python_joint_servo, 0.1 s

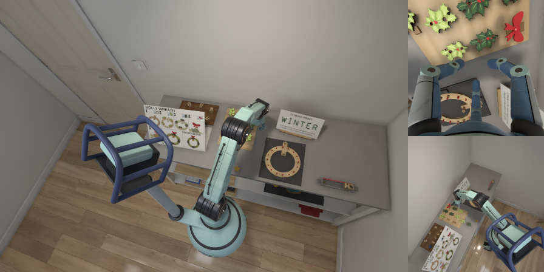R joints 13 41 86 10 46 29, 576 -108 951, 8 9 -99, 66 -76 -1, 50, tips 0 -33 146, 29 16 147, -29 17 147. Torso joints 316. Base. Camera -184 -210 2266, 41 27 -87, 27 -95 -17
arm.servo_j([0.229, 0.720, 1.494, 0.174, 0.799, 0.511])
arm.gripper.move(0.050)
arm.move_thumb(0.000, -0.033, 0.146)
arm.move_index(0.029, 0.016, 0.147)
arm.move_middle(-0.029, 0.017, 0.147)
torso.move(0.316)
base.move(0.000, 0.000, 0.000)

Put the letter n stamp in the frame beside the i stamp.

arm.servo_j([0.140, 0.753, 1.430, 0.222, 0.825, 0.379])
arm.gripper.move(0.049)
arm.move_thumb(0.000, -0.033, 0.147)
arm.move_middle(-0.028, 0.017, 0.147)
